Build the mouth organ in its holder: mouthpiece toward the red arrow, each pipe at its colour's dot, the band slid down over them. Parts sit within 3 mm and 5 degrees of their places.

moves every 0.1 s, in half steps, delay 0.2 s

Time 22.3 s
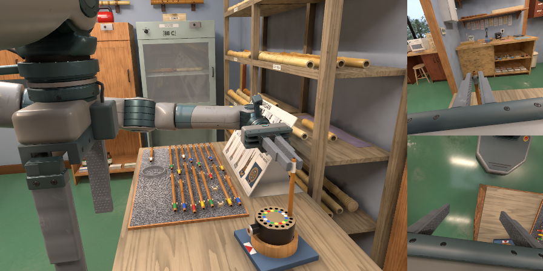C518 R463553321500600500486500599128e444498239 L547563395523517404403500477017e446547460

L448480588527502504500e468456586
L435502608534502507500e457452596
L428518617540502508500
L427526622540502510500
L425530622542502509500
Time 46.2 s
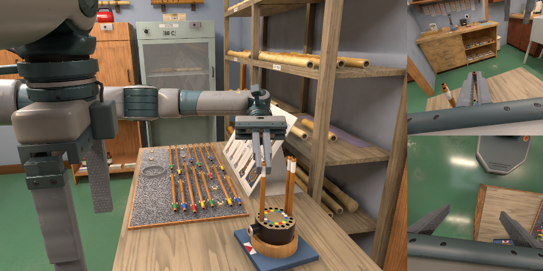C518 R463553321500600500486500599128e444498239 L529564391489537408401500512009e451536451

hold
L492484503
L493464509
L493454521506498499500
L491464534518496499500
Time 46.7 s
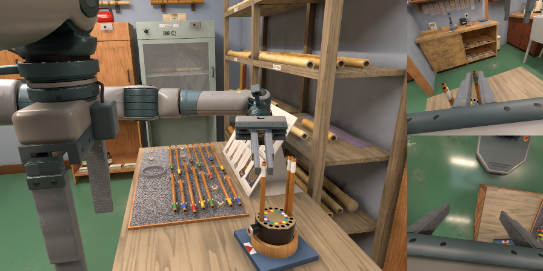C518 R463553321500600500486500599128e444498239 L529564391488538408401500512017e451535451

L487486547531494501500
L486508551541494501500
L486526553545492501500e486454539
L486534553547492500500
L486538553547492500500
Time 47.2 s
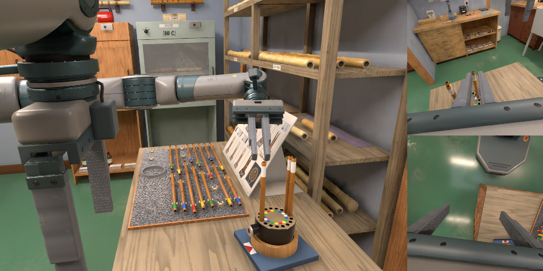C518 R463553321500600500486500599128e444498239 L528559398491551414400498510017e449528460

L487540555547492500500
L487542555547492500500
L487544555547492500500
L487548557547494500500
L487550557547494500500
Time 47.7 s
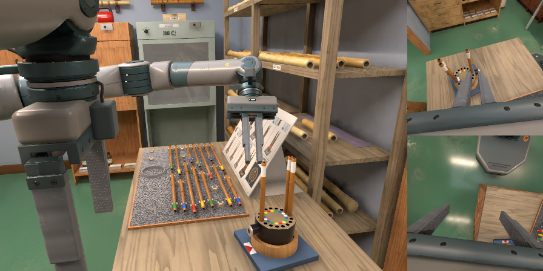C518 R463553321500600500486500599128e444498239 L526568409495577436400496503017e445519468

L487552557547492500500
L487554557549492500500
L487556559549492500500
L485558557547494502500
L487562557547492502500
